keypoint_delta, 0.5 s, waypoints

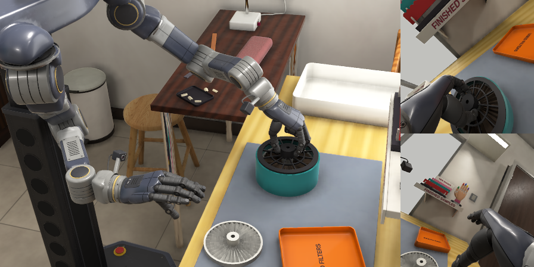R -74 792 882, 80 57 -16, 53 -81 -26, 96, tips 15 -12 123, 21 106 124, 4 106 125, -13 107 122, -28 104 102. L 184 867 1159, 2 100 -1, -95 2 31, 33, tips 19 -21 124, 24 -70 125, 5 -70 125, -10 -41 57, -22 -41 52. Base. Camera 972, -3 57 82, 100 6 0

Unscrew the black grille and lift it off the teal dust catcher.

R499499500500501500500501500 L452481525546513480586460448t497515500i500483500m501483500r500500506l501502505 B500500500
